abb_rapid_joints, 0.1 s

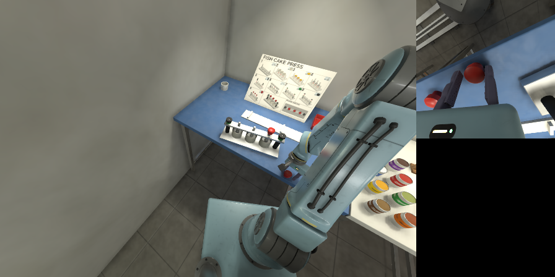R joints 26 27 -2 136 0 32 -1, 342 -131 23, -15 13 -98, 66 75 0, 44. Torso joints 508. Camera 14 194 638, 61 8 -79, 13 -99 0
MoveAbsJ [25.5,27.4,-1.5,136.4,0.1,31.8,-1.4], vmax, fine, tool0;
g_MoveTo 43.5;
Set_torso [507.6];

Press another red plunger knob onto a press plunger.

MoveAbsJ [25.4,27.5,-1.5,136.3,0.1,31.9,-1.4], vmax, fine, tool0;
g_MoveTo 3.5;
